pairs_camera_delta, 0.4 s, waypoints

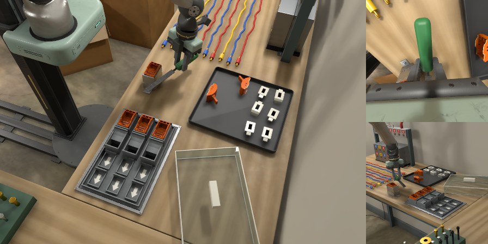R -7 -199 1052, -14 64 76, 74 58 -35, 25. Base. Camera 814, 2 -57 -82

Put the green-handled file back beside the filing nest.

position x=-6 y=+6 z=+39 rotation rx=+0.5 ry=-16.1 rz=-26.0 grip=-6
